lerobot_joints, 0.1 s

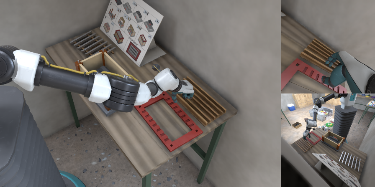R joints -37 70 68 37 -27 78, 223 -768 75, 0 0 -100, 45 -90 0, 41, tips 15 19 124, 24 75 125, 6 75 126, -10 40 66, -21 39 60. Torso joints 451. Base. Camera -589 -498 1071, 65 -7 -76, -10 -99 0
{"j1.pos": -36.6, "j2.pos": 70.3, "j3.pos": 67.7, "j4.pos": 36.6, "j5.pos": -26.7, "j6.pos": 77.7, "grip.pos": 42, "thumb_x.pos": 14.8, "thumb_y.pos": 19.0, "thumb_z.pos": 124.5, "index_x.pos": 24.0, "index_y.pos": 74.7, "index_z.pos": 125.4, "middle_x.pos": 6.1, "middle_y.pos": 74.6, "middle_z.pos": 125.5, "ring_x.pos": -10.2, "ring_y.pos": 39.9, "ring_z.pos": 65.8, "little_x.pos": -21.2, "little_y.pos": 39.4, "little_z.pos": 59.5, "t1.pos": 450.5, "forward.pos": 0.0, "left.pos": 0.0, "turn_left.pos": 0.0}

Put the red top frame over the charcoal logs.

{"j1.pos": -34.6, "j2.pos": 65.8, "j3.pos": 65.8, "j4.pos": 33.1, "j5.pos": -25.7, "j6.pos": 76.3, "grip.pos": 42, "thumb_x.pos": 14.9, "thumb_y.pos": 18.9, "thumb_z.pos": 124.5, "index_x.pos": 24.0, "index_y.pos": 74.3, "index_z.pos": 125.3, "middle_x.pos": 6.0, "middle_y.pos": 74.6, "middle_z.pos": 125.5, "ring_x.pos": -10.3, "ring_y.pos": 40.1, "ring_z.pos": 65.5, "little_x.pos": -21.7, "little_y.pos": 39.3, "little_z.pos": 59.1, "t1.pos": 450.5, "forward.pos": 0.1, "left.pos": 0.0, "turn_left.pos": 0.0}
